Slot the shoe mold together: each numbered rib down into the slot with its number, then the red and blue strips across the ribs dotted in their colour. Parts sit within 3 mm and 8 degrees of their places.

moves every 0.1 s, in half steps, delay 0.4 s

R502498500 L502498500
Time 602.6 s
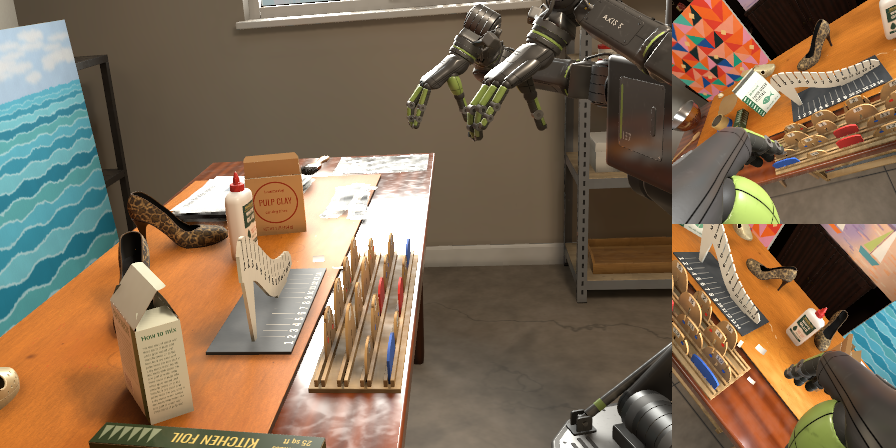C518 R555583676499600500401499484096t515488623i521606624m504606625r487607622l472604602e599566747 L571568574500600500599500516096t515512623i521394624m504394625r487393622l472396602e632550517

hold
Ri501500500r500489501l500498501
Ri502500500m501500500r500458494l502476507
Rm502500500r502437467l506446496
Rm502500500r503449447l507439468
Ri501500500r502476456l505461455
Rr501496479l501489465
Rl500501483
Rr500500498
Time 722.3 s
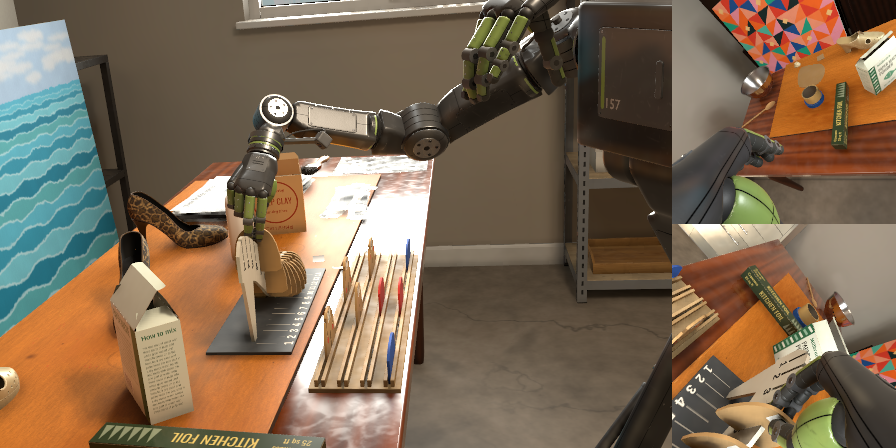C518 R460608582477597494487491401000t515539623i524553625m506553625r490543556l478542551e541579627 L553534476500600500593500538096t515512623i521394624m504394625r487393622l472396602e625516434

Rt500497500i500503500m500503500
R502498500t500496500i500504500m500504500
hold
Rt500499500i500504500m500504500r500499502l500499501
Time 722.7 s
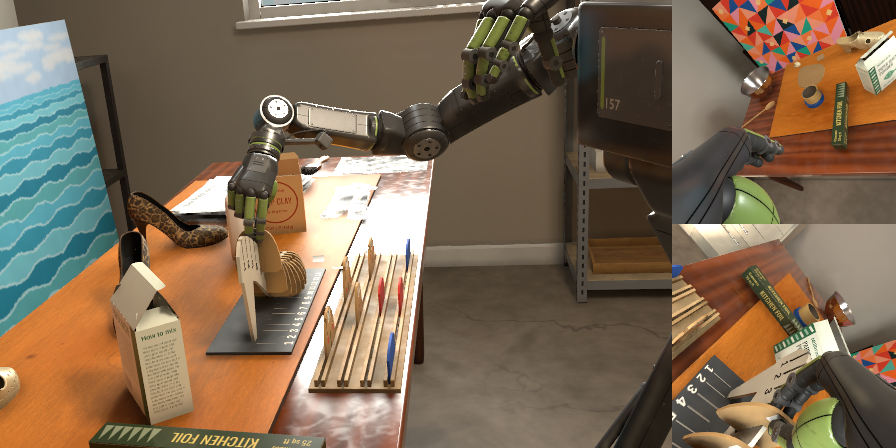C518 R460608582477597494487491401001t515538624i524554625m506554625r490543556l478542551e541579627 L552534476500600500593500538096t515512623i521394624m504394625r487393622l472396602e625516434

Rm500503500r500497503l500500503
R502492500t500499500r500498506l500499504
R502470500506500499500t500499500r500499504l501497504
R502452502512500497500t500499501l501498505
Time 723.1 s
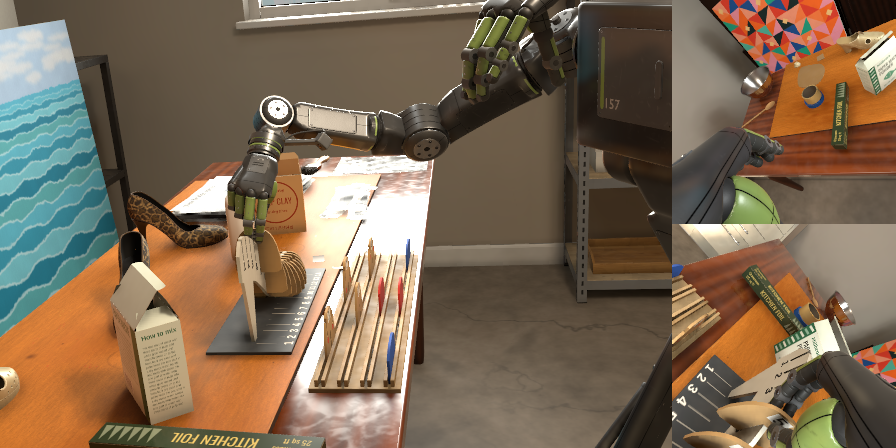C518 R460609582478597494487491401008t515534624i524558625m506558625r490543556l478542551e541579627 L552534476500600500593500538096t515512623i521394624m504394625r487393622l472396602e625516434

R503460512512500497500i500501500r500500502
R505482522510500497500r500500502
R504496518r500500502l500500502
R503504508r500500502
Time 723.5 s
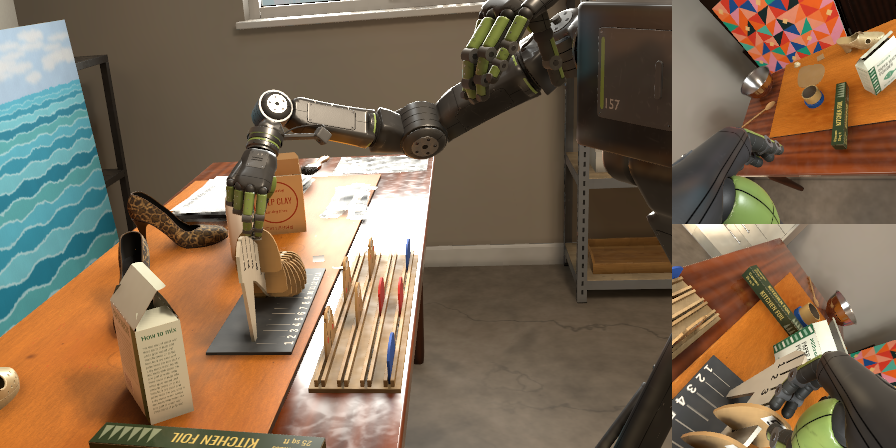C518 R460605582478598497487494401011t515534624i524560625m506560625r490540561l478539556e540578627 L552534476500600500593500538096t515512623i521394624m504394625r487393622l472396602e625516434

R502516502r500500502
R502524500r500500502
R504528499
R502532500
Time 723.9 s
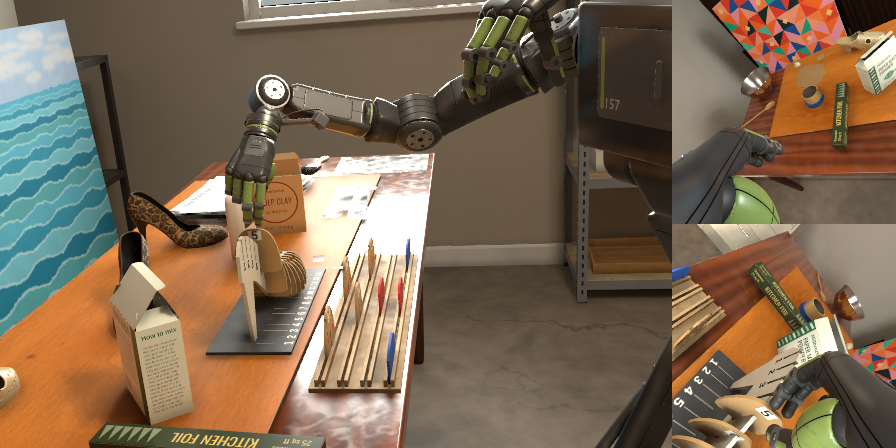C518 R460602586480598502487500401012t515533625i524561625m506560625r490540564l478539559e539574627 L552534476500600500593500538096t515512623i521394624m504394625r487393622l472396602e625516434

R502532502i500501501
R502530502
R502520502
Ri500502501
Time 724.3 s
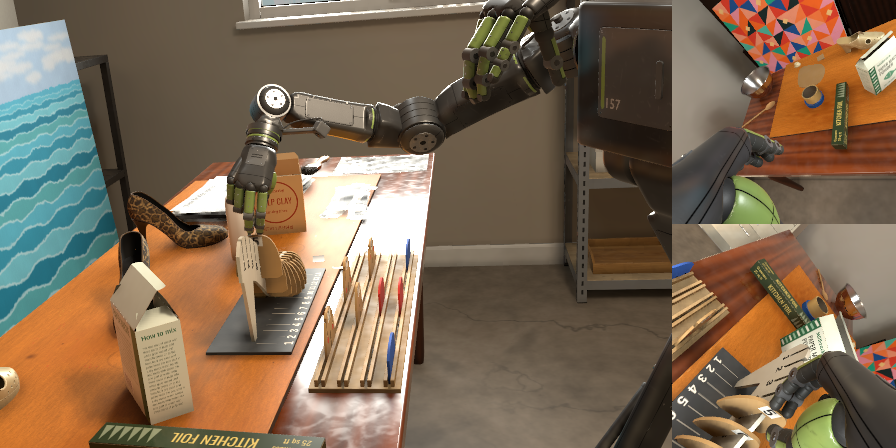C518 R460606586480598502487499401012t515533625i524560625m506560625r490540566l478539560e539576627 L553534476500600500593500538096t515512623i521394624m504394625r487393622l472396602e625516434

R502508502
hold
R502504504502502500500i500503501
R511490511502504500500i500504502
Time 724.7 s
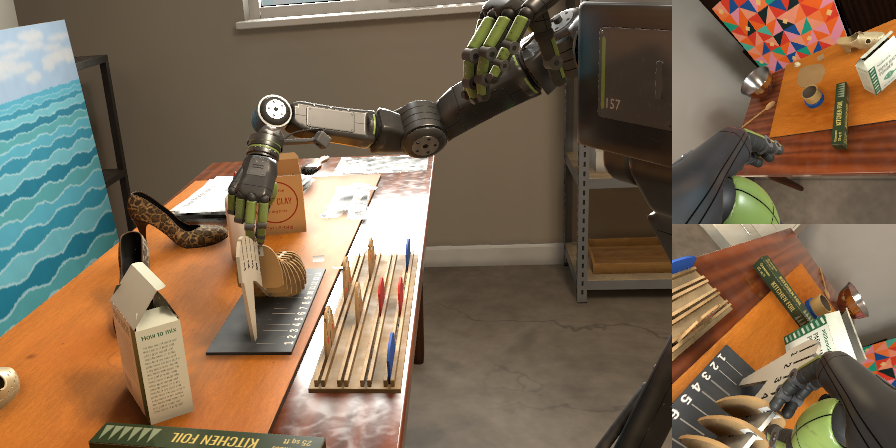C518 R460610586480598502487499401011t515533625i524559625m506560625r490540566l478539560e540577627 L553534476500600500593500538096t515512623i521394624m504394625r487393622l472396602e625516434

R523476521500512502500
R539480537500530502500i500501500
R557498551500546502500i500498499
R565514554498554502500
R565518554498554502500
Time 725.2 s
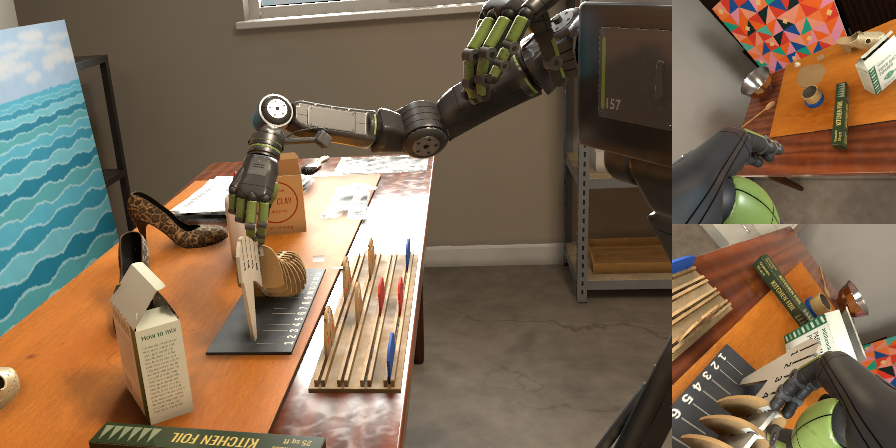C518 R461610586480598503486500401012t515533625i523561626m506560625r490540566l478539560e541578628 L552535476500600500593500538096t515512623i521394624m504394625r487393622l472396602e625516434

R563520553498554500500
R561522553498556500500e576528547
R561522553498556502500e575530535
R563522554500556502500e576530525
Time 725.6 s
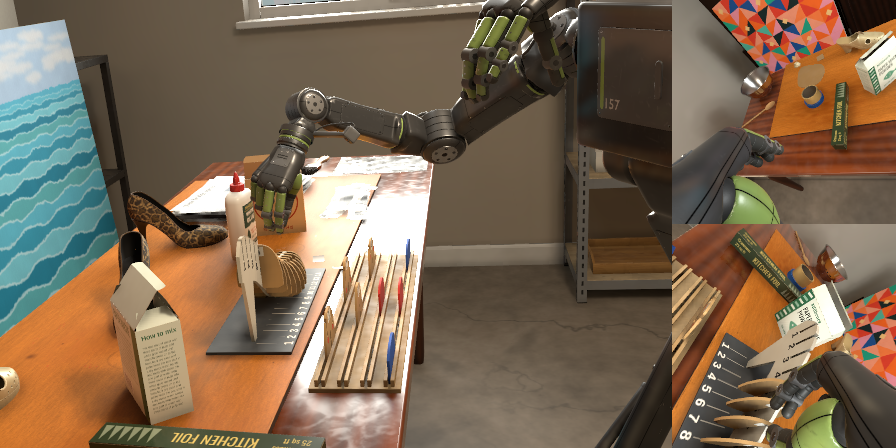C518 R471609597480598509457499410012t515533625i523561626m506560625r490540566l478539560e554586643 L553534476500600500593500537096t515512623i521394624m504394625r487393622l472396602e625516434

R563522554500554500500
R561522555500554500500
R561524555500556500500
R561524555498556500500
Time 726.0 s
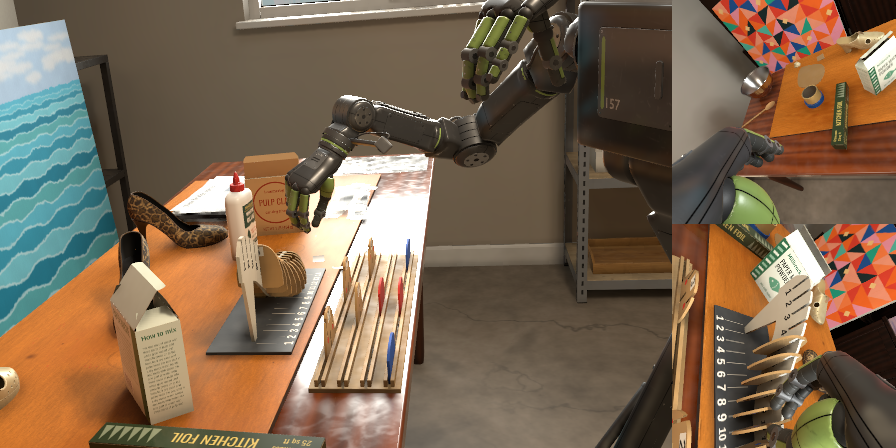C518 R484614609483597515424497435012t515533625i523561626m506560625r490540566l478539560e571592655 L552535476500600500593500538096t515512623i521394624m504394625r487393622l472396602e625516434

R561524553498556500500
R559524551500552500500
R545526541502542500500
R530528527502528500500
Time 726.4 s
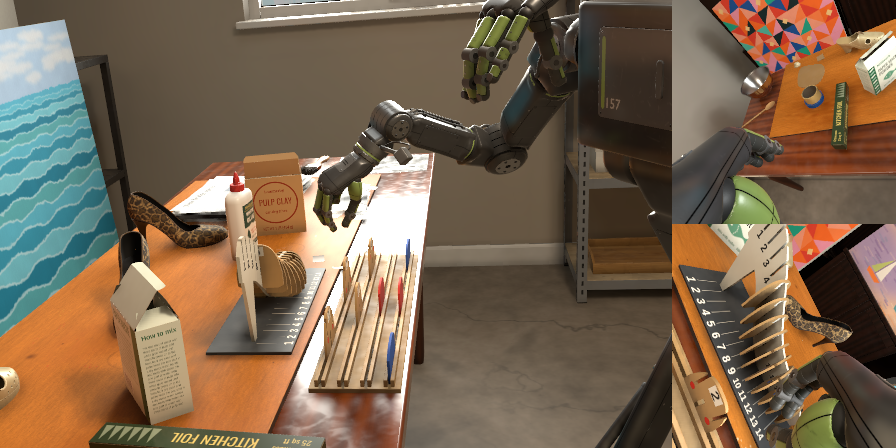C518 R498619621489597520404495471012t515533625i523561626m506560625r490540566l478539560e587598657 L553534476500600500593500537096t515512623i521394624m504394625r487393622l472396602e625516434

R513518510500514500500
hold
R502500500
hold
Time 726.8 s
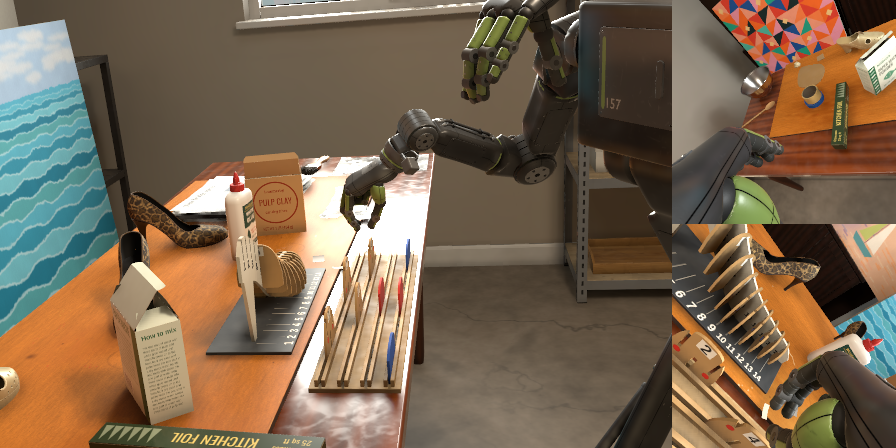C518 R510624632495597522401493508012t515533625i523561626m506560625r490540566l478539560e600604654 L553534476500600500593500538096t515512623i521394624m504394625r487393622l472396602e625516434

R502502500
R502514500500500498500
R502526500499498496500
R502534500
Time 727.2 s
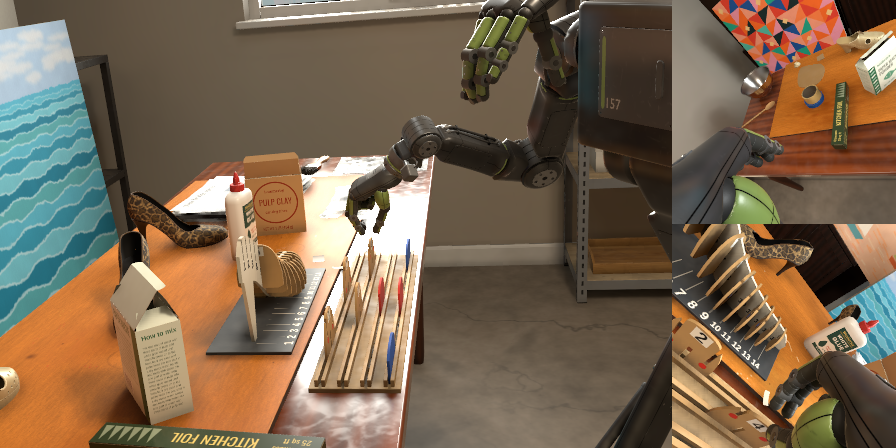C518 R511627633496597522401493514012t515533625i523561626m506560625r490540566l478539560e602605652 L552535476500600500593500538096t515512623i521394624m504394625r487393622l472396602e625516434

R502536500t500505500i500494500m500495500
R502522500
R502506500t500505500i500493500m500495500
Rt500505500i500493499m500495500
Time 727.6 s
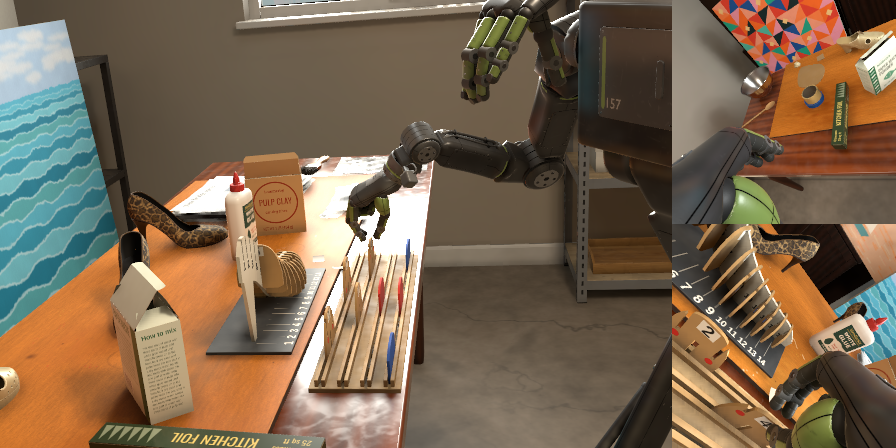C518 R511631633498598522401495513012t515533625i523561626m506560625r490540566l478539560e603606652 L552534476500600500593500538096t515512623i521394624m504394625r487393622l472396602e625516434

R502494500m500495500
R502470500t500504498i500497498m500499499
R498440496t501510496i499496498m499499498r500500498l501500498
R481418478500494500500t501514494i498495497m499497497r500500497
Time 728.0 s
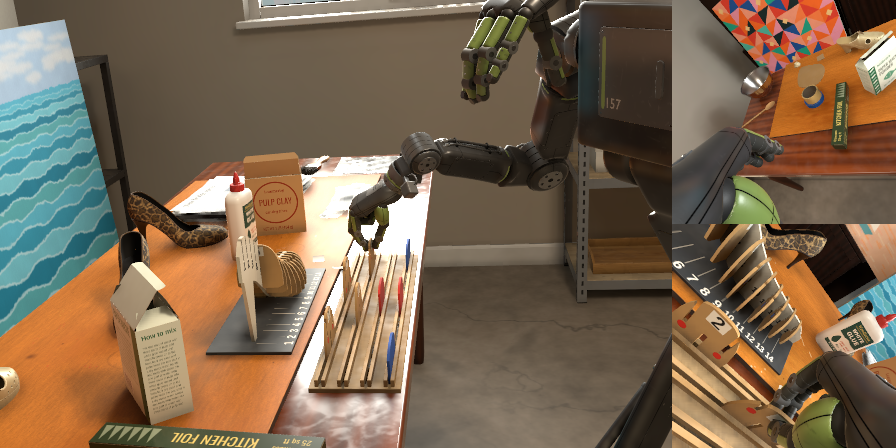C518 R511635633498598522401495513002t515538625i524555626m506555625r490540566l478539560e604606651 L552534476500600500593500538096t515512623i521394624m504394625r487393622l472396602e625516434

R465410460500486500500i498495498m499495497l501500497
R453420449500468500500t502511496i498494498r500500497
R448438442500452500500r500500497l501500497
R446450438498446500500t502510497
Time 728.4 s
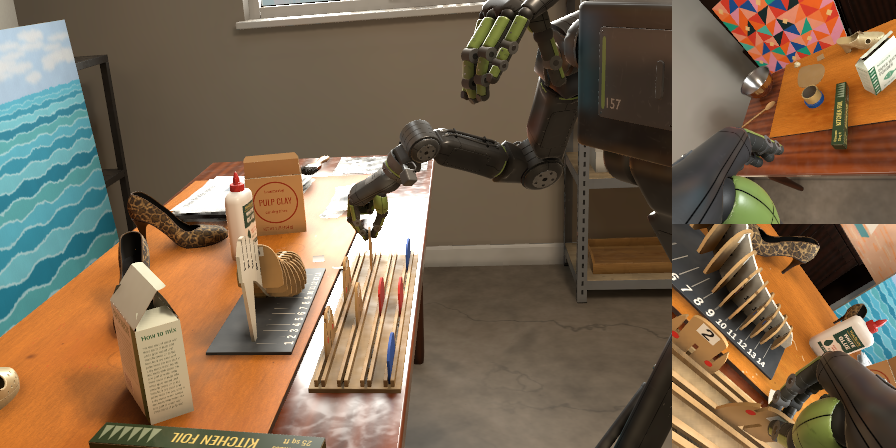C518 R510627632498598522401495513000t515539624i524553625m506555625r490540565l479539559e602606652 L553534476500600500593500538096t515512623i521394624m504394625r487393622l472396602e625516434

R446456438498444502500r500500497l500500498
R444458437498444502500l500500498
R443460435498444500500
R441460435496444501500t502511496r500501498l500501498
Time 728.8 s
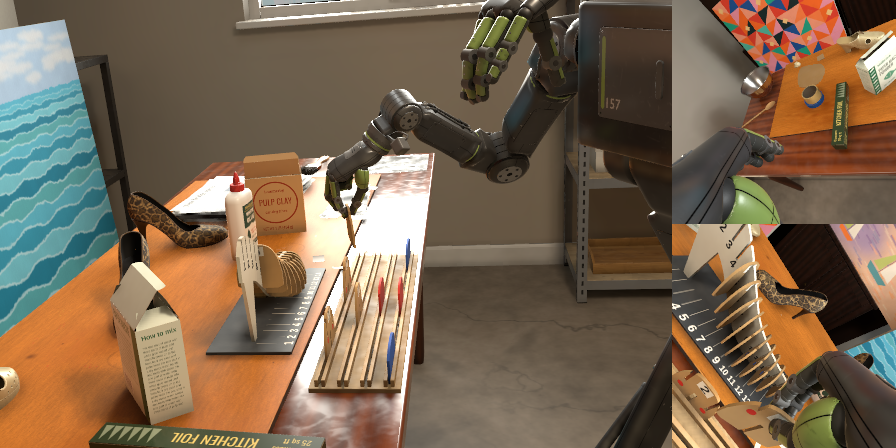C518 R500612621492598521401495486000t515540624i524554626m506555625r490540561l479539556e585601653 L552535476500600500593500538096t515512623i521394624m504394625r487393622l472396602e625516434

R442460437496444502500
R442458437496444502500
R441458435496444502500r499501499l500501499
R441460435496444502500
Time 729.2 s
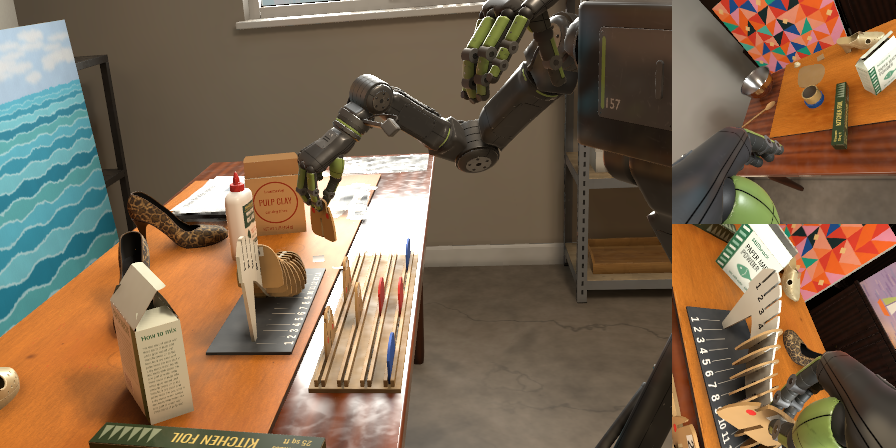C518 R487603607485598516415496447000t515539624i524553626m506555625r490540559l479539553e570594652 L552534476500600500593500538096t515512623i521394624m504394625r487393622l472396602e625516434

R441460435498444502500
R444460437498446502500r500501499l500501499
R446464440498450502500
R462482454498462502500
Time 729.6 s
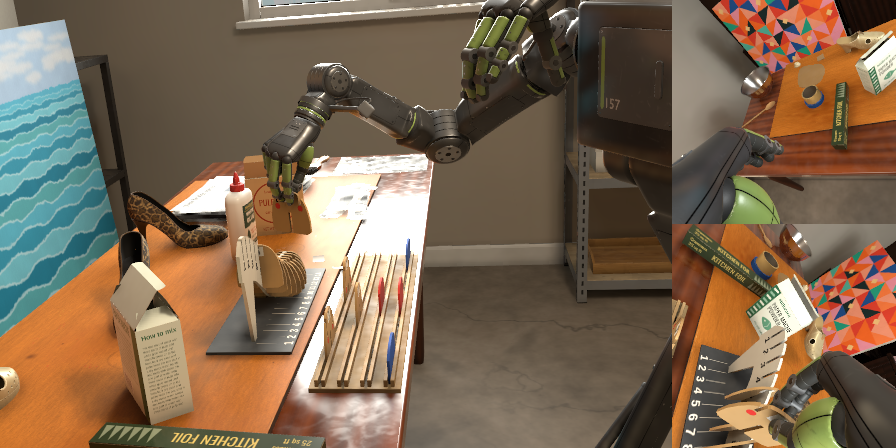C518 R474595593480598507444494417000t515539624i524553626m506555625r490541557l478541552e554586644 L552534476500600500593500538096t515512623i521394624m504394625r487393622l472396602e625516434

R478498471498476502500
R493506489500490502500
R499500496
R502498502500500502500
